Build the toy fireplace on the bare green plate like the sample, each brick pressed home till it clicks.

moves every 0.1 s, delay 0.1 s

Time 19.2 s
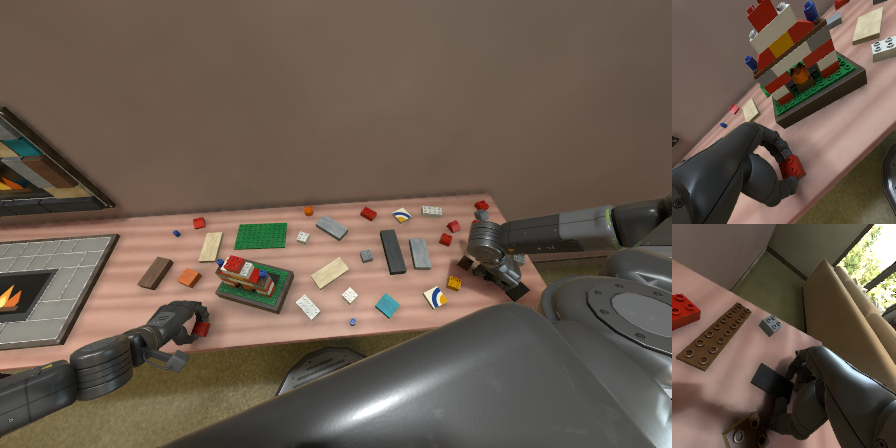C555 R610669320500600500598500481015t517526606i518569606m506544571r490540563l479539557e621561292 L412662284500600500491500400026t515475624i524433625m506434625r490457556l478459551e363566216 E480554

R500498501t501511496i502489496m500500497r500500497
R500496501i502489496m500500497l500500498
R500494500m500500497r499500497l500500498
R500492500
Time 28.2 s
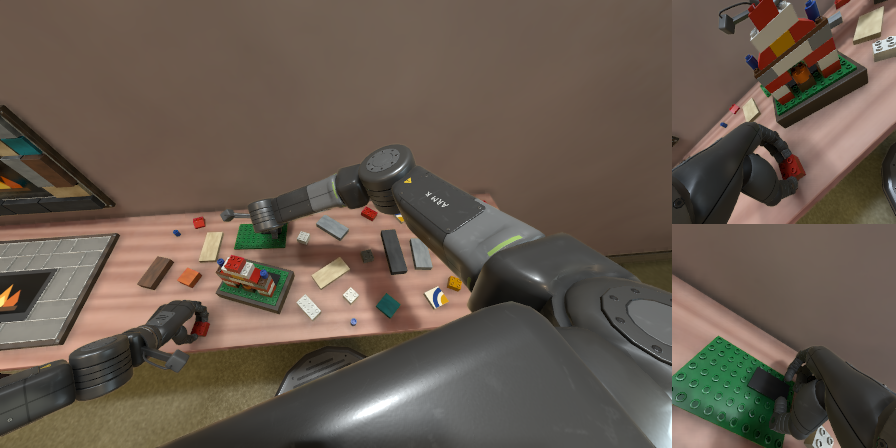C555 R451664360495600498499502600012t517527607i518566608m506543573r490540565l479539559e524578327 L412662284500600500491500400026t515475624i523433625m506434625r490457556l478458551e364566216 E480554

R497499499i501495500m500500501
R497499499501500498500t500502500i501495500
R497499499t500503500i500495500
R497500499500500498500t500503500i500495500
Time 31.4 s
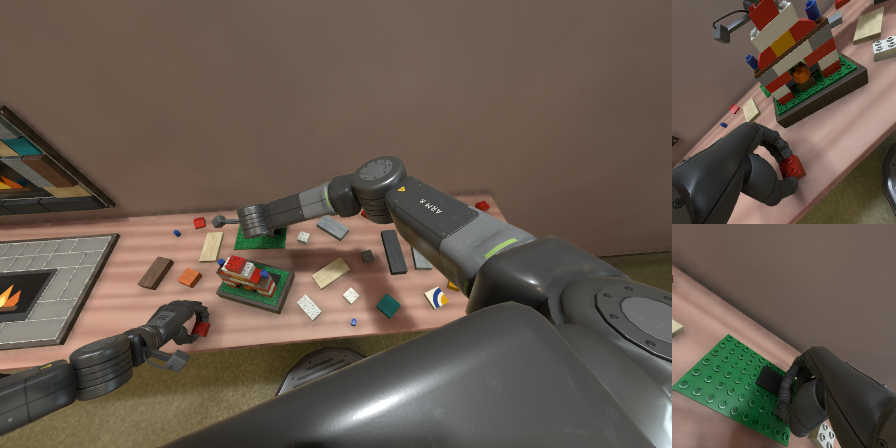C555 R449662357500600500499500600000t517541606i519551607m506544565r490541558l478540553e521582324 L412662284500600499491499400026t515475624i524434625m506434625r490457556l478458551e364566216 E480554

R510489499t500490501i498512501m500500504r500500504
R507493500m500500502r500499503l501500504
R504495500m500500502r500500502 Lt503479494m500509497
Rm500500502r500500502
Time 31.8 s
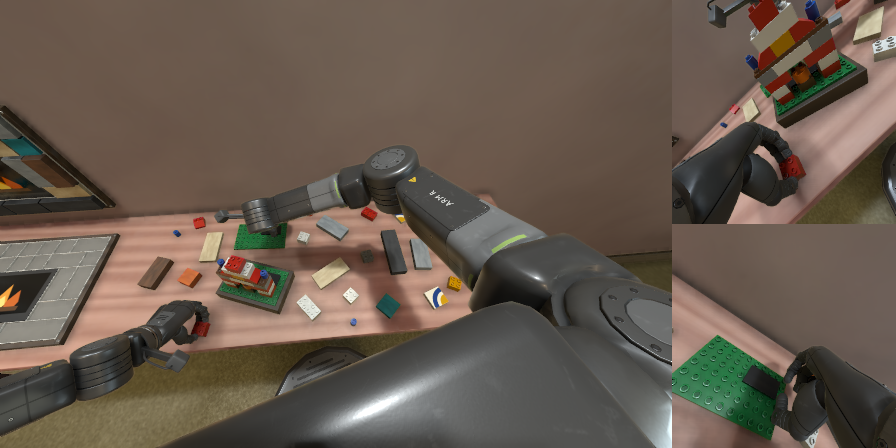C555 R452658357500600500499500600007t517531606i518563608m506543571r490539563l479539559e525578327 L412662284500600499491500400026t515475624i524434625m506434625r490457556l478458551e364566216 E480554

Rm500500502r500500502
Rm500500502r500500502
Rm500500502
R502499499t500497500i500503500
R504499499500501500500t499491501i499508500
R508499498500503500500t499489501i499511500
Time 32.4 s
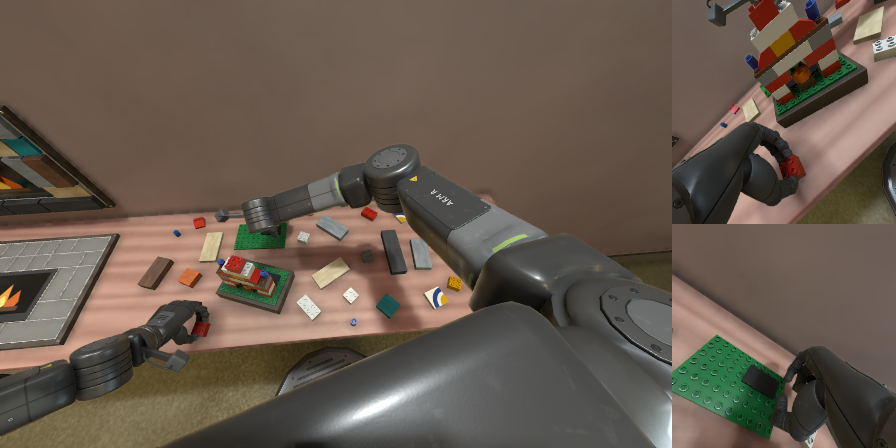C555 R452658357500600500499500600011t517529606i517566608m506543574r490540566l479539560e526578328 L412662284500600499491500400026t515475624i524434625m507434625r490457556l478458551e364566216 E480554

R519500495500508500500t499491502
R530500491500512500500t499495500
R541500489500517500500t500498499
R545500487500519500500
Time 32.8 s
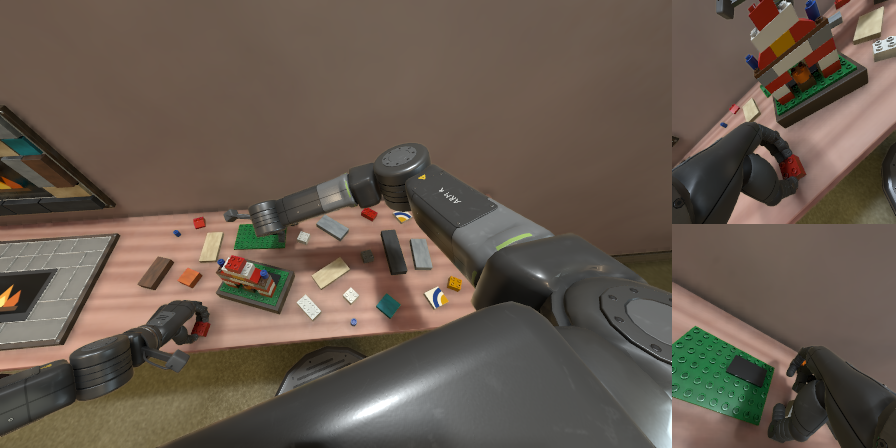C555 R461658355500600500512500599026t516518608i517576608m506543574r490540566l479539560e530578329 L412662284500600499491500400026t515475624i524434625m507434625r490457556l478458551e364566216 E480554

R547500486500520500500
R547500486500520500500
R547500487499520500500
R547500487499520500500
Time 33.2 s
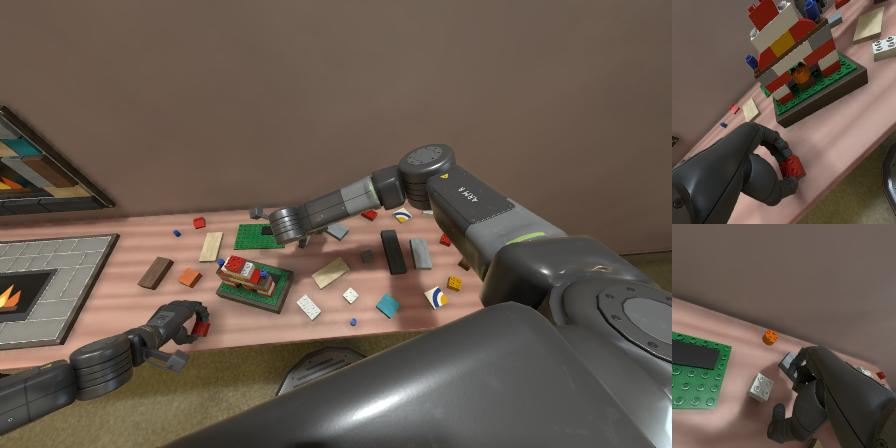C555 R481658349500600501540499592027t517518607i516576608m506543574r490540566l479539560e542580331 L412662284500600500491500400026t515475624i524434625m507434625r490457556l478458551e364566216 E480554

R548500486500520500500e531509497 Lt504478494
R547501486500520499500e530507497
R548501487500520499500e527497499
R547500487499520500500e527493499
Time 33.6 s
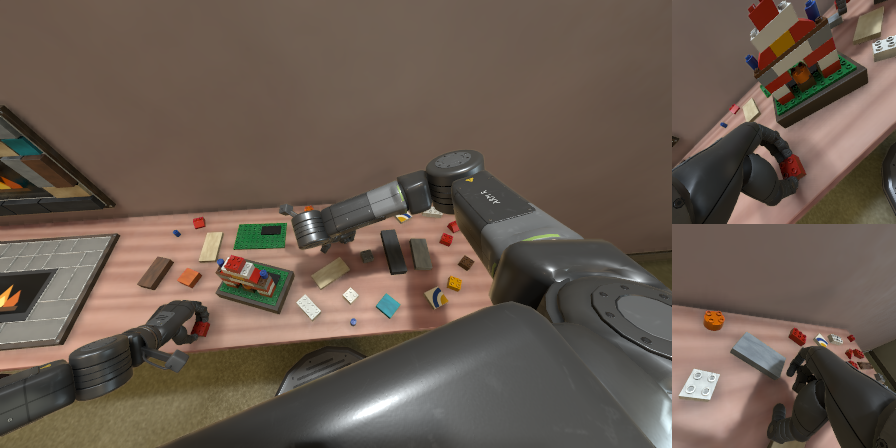C555 R500658344500600500565500576027t517518607i516576608m506543574r490540566l479539560e555582330 L412662284500600500491500400026t516475624i524434625m507434625r490457556l478458551e364566216 E480554

R547500487499520500500
R547501486499520500500
R547501486500520500500
R548500487500521499500
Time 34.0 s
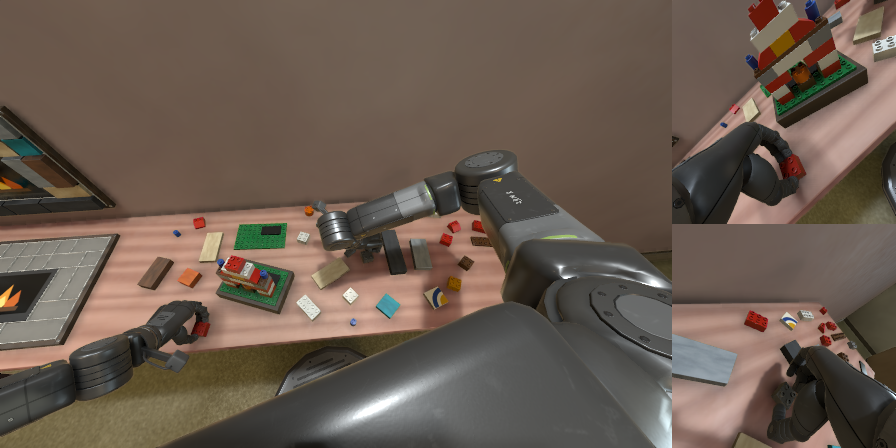C555 R520659338500600500584500554027t517518607i516576608m506543574r490540566l479539560e568581328 L412662284500600499491499400026t516475624i525433625m507434625r490457556l478458551e364566216 E480554

R547500487500520499500
R547500487500520500500
R547501486500520500500
R547501487500520500500
